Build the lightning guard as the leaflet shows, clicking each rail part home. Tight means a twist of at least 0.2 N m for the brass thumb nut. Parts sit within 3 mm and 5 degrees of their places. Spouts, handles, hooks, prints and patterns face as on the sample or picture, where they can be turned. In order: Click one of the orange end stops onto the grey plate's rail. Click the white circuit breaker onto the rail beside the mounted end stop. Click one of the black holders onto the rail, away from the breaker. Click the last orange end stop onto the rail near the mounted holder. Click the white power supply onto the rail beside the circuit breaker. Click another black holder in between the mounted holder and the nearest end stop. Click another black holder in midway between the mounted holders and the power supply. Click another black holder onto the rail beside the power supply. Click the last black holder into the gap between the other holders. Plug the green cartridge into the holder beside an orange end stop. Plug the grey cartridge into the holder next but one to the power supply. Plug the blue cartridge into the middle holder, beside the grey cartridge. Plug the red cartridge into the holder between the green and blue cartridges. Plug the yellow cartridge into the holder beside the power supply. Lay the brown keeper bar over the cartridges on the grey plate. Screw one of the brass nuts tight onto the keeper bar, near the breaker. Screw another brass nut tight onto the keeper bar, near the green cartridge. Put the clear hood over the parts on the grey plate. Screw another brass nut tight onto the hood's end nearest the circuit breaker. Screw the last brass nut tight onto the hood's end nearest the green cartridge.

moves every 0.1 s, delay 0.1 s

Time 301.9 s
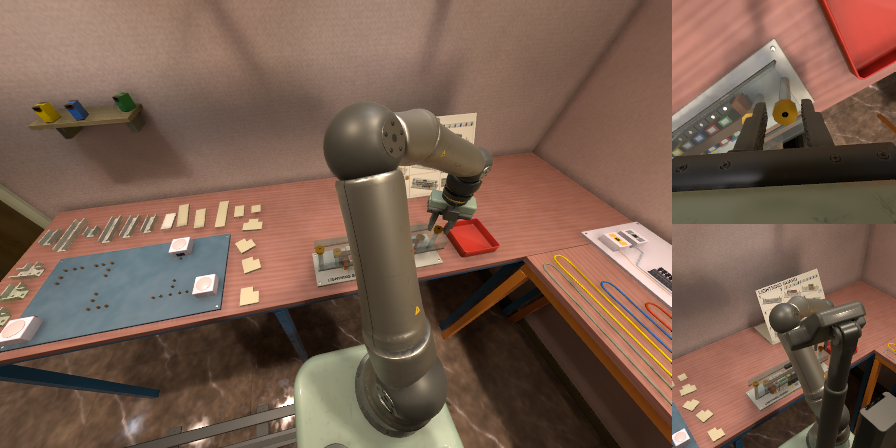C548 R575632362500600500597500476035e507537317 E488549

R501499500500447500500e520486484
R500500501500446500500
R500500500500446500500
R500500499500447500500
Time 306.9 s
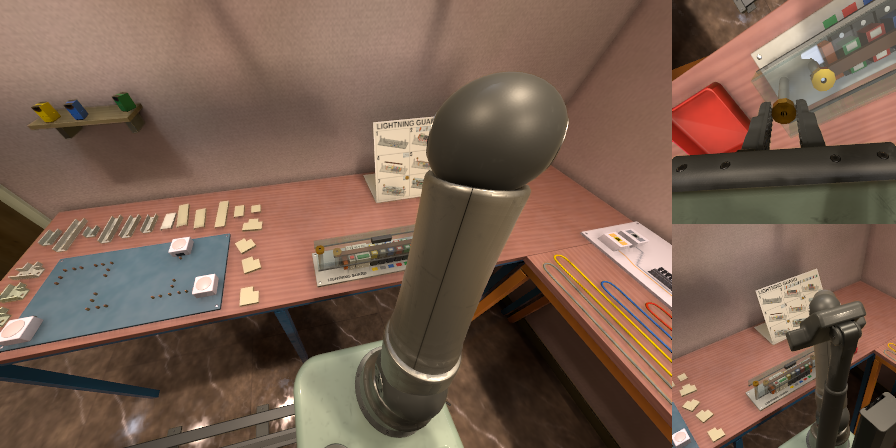C548 R575632362500600500405500532024e531525300 E488549

R499500500500554499500
R499500500500554499500
R499500500500554500500e488503508
R499500500500553500500
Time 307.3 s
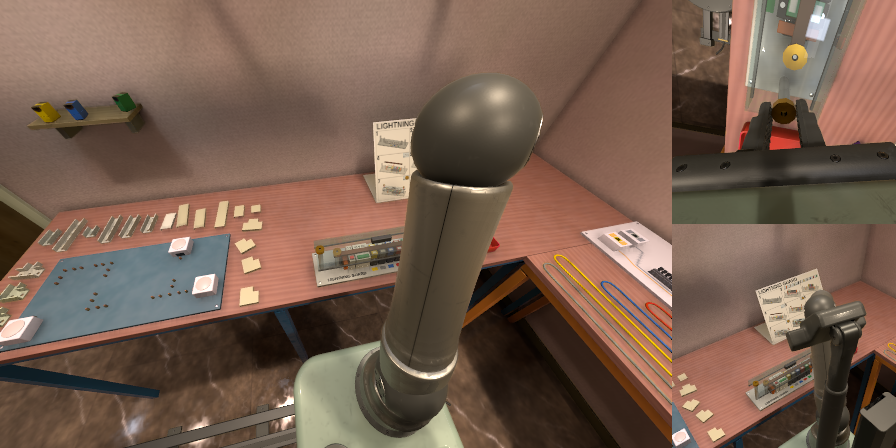C548 R575632362500600500450500586024e528526301 E488549

R499500500500554500500
R499500500500554500500
R499500501500554500500
R499500501500554500500
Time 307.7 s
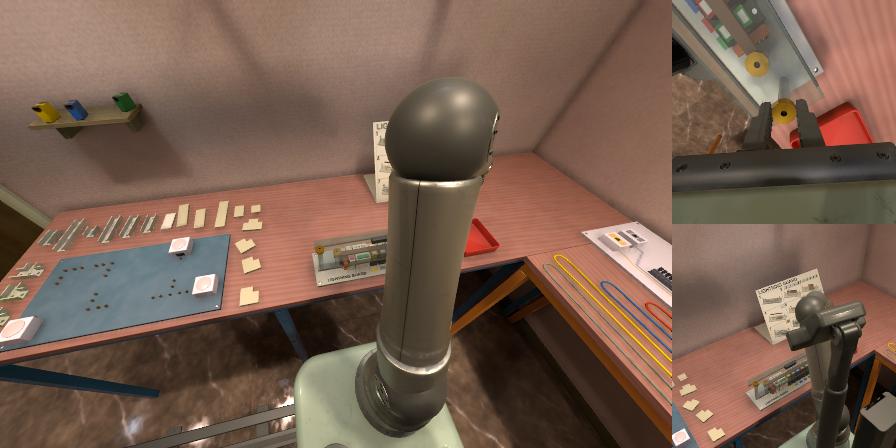C548 R575632362500600500539500592024e522528305 E488549

R499500501500553500500e480509513
R499500501500553500500
R499499501500552500500
R499499501500546500500
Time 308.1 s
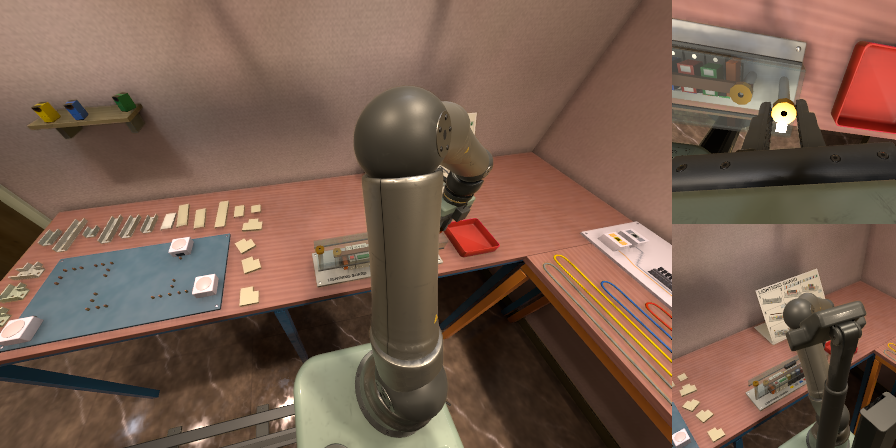C548 R575632362500600500594500535024e514531311 E488549

R499499501500537499500
R499499501500526499500
R499499501500517500510
R500499501500509500500
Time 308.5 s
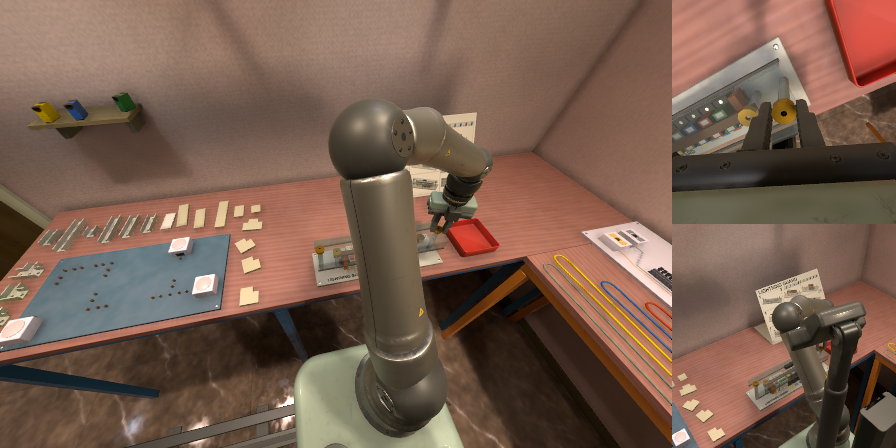C548 R575632362500600500598500479024e508536315 E488549

R500500500
hold
hold
hold
R500500500500477500500
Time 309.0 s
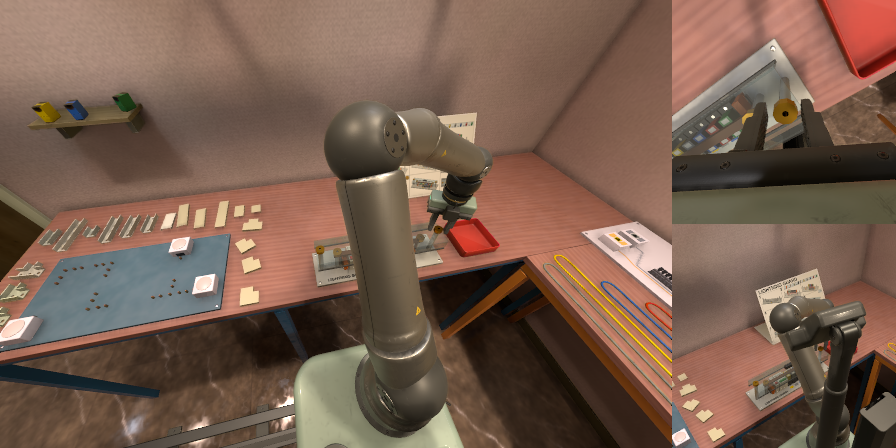C548 R575632362500600500596500471034e507536316 E488549

R500500500500454500500
R501499499501447500500
R500500500500447500500
R500500500500446500500
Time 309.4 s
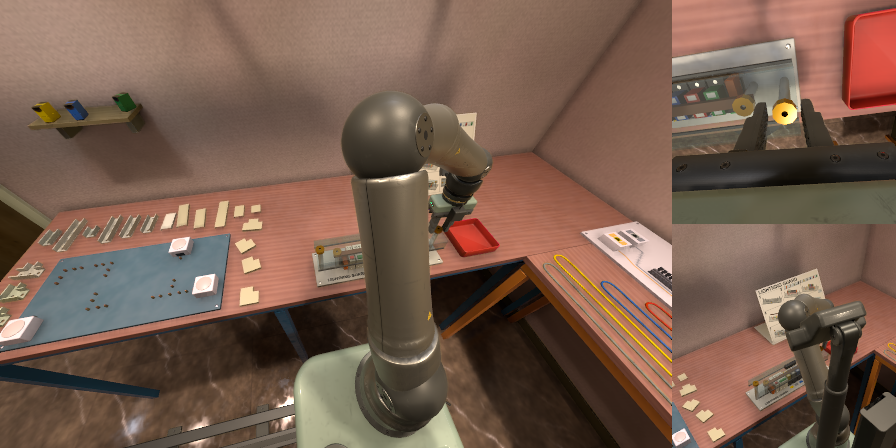C548 R575632362500600500597500525034e513532311 E488549

R500500500500446500500
R500499500500446500500
R500500501500447500500
R500500500499447500500
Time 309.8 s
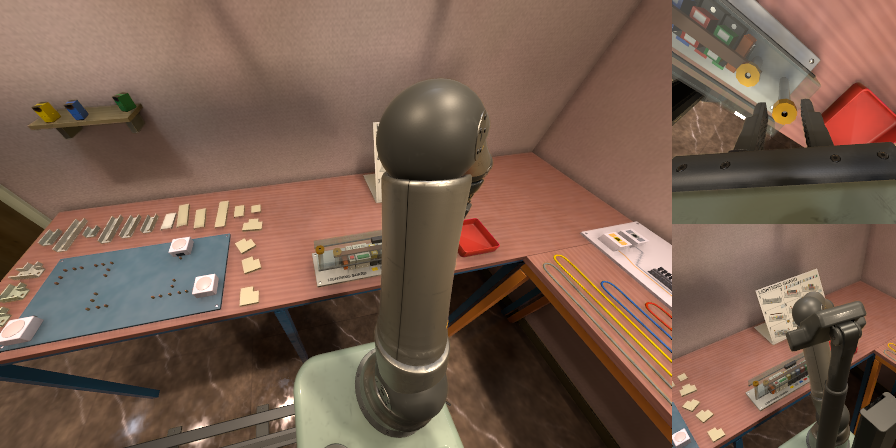C548 R575632362501600500548500588034e522528305 E488549

R500500499499446500500
R500500500500446501500
R500500500500447501500
R500500500500447500500
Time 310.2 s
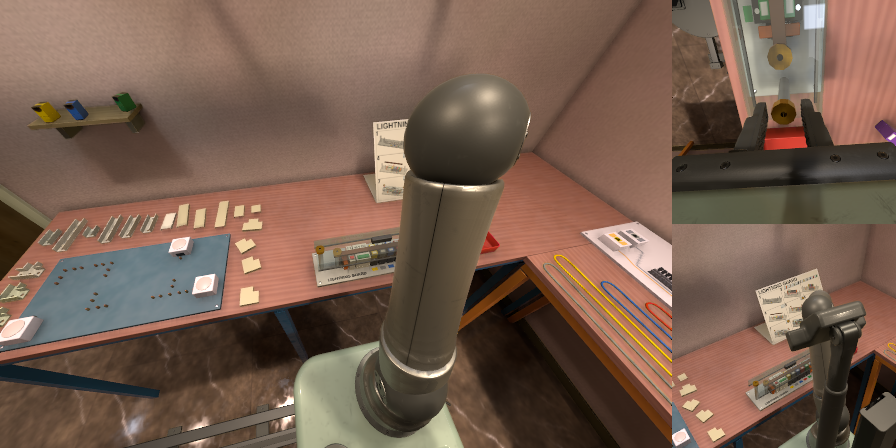C548 R575632362500600500468500595034e528526302 E488549

R500500500500446500500
R500500500500446500500
R500500500500446500500
R500500500500446500500
